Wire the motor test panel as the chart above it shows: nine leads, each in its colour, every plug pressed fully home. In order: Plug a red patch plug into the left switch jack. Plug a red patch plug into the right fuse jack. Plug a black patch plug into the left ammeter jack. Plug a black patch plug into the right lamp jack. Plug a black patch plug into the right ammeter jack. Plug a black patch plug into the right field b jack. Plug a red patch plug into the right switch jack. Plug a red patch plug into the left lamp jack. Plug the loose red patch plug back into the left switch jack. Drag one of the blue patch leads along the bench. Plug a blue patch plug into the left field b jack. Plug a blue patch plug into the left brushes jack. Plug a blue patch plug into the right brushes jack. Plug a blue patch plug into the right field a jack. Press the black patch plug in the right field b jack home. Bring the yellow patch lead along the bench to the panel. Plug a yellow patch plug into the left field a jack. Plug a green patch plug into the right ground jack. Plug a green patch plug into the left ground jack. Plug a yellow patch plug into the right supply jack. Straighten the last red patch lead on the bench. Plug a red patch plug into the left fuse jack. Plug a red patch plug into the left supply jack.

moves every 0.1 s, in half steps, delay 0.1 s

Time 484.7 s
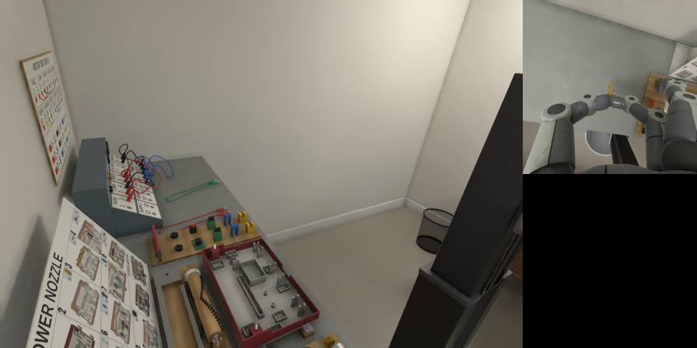C526 R544571246468594486440491580000t500490659i530595677m500507662r470594676e626451312

hold
hold
hold
hold
hold
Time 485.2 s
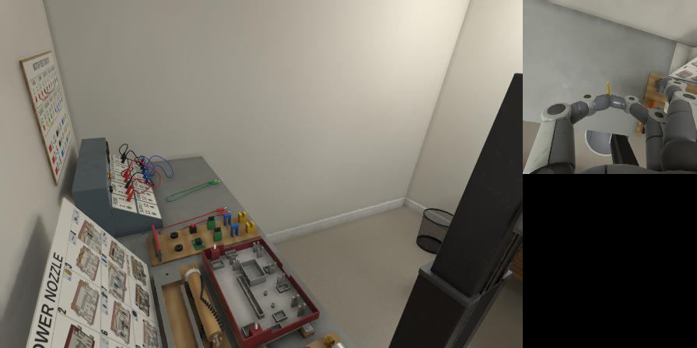C526 R544571246468594486440491580000t500490659i530595677m500507662r470594676e626451312

hold
hold
hold
hold
hold
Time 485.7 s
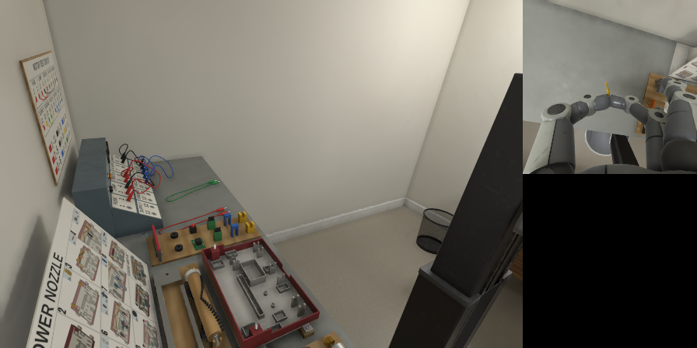C526 R544571246468594486440491580000t500490659i530595677m500507662r470594676e626451312

hold
hold
R504498500
R524486503t500508495m500485491
R550472506497498499500
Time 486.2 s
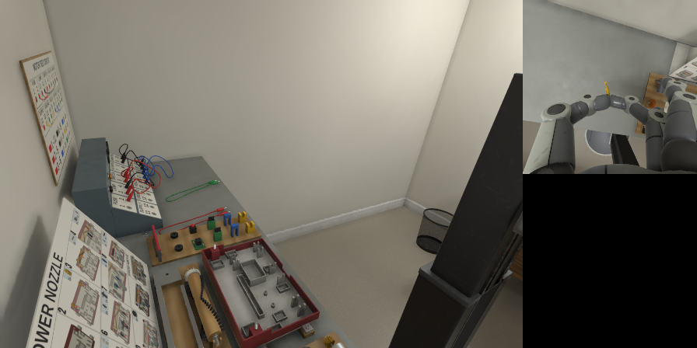C526 R545571246468594486440491580000t500490659i530595677m500507662r470594676e626451312

R572462504491488496500
R585460499485480492500
R589460497482476491500
R593462493484474490500
R596464489490476494500
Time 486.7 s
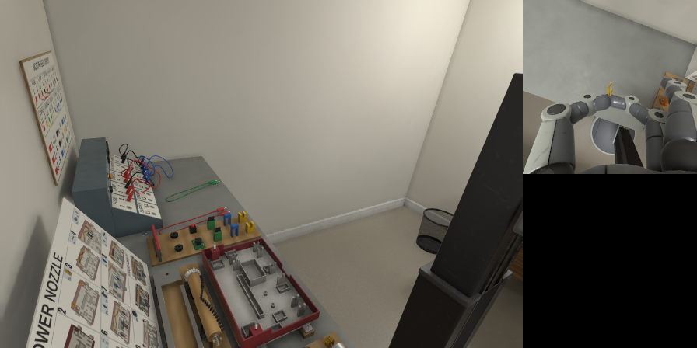C526 R566561246475592471428503570000t500490659i530595677m500507662r470594676e637442325

R596464487500480496500
R596466487511484499500
R594468486519486502500
R582472485523490502500
R570476487523494502500
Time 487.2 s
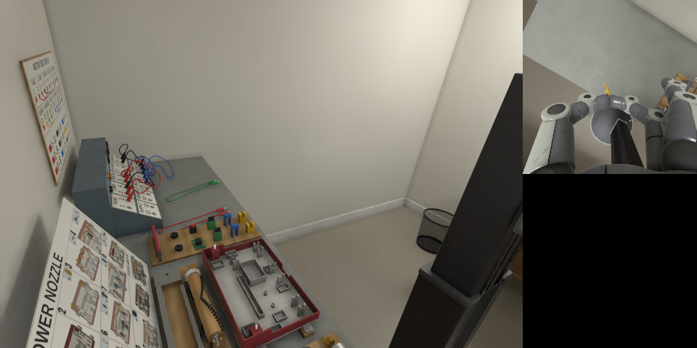C526 R593551243480594473418499557000t500490659i530595677m500507662r470594676e650437334

R553482489519496502500
R538486492512498501500
R522492495
hold
R500500500502500499500
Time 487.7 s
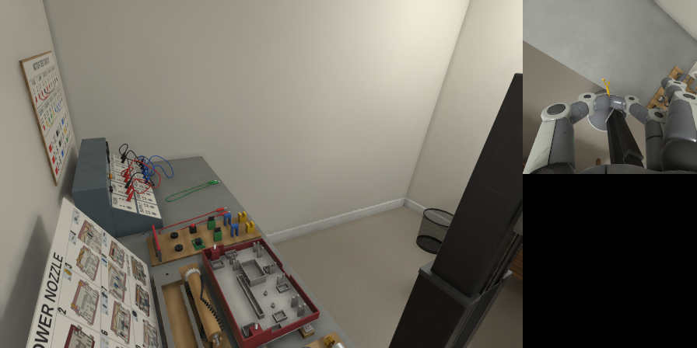C526 R604547241480597484417492555000t500490659i530595677m500507663r470594676e653436333

hold
hold
hold
hold
hold
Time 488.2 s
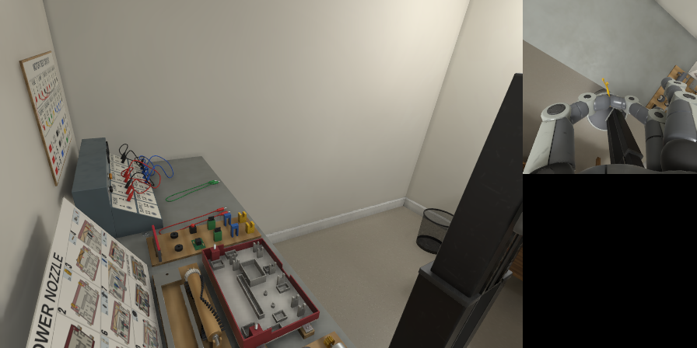C526 R604547241480597484417491554000t500490659i530595677m500507663r470594676e653436333

B499500500
B495500500
B489500500
B482500499
B476500499
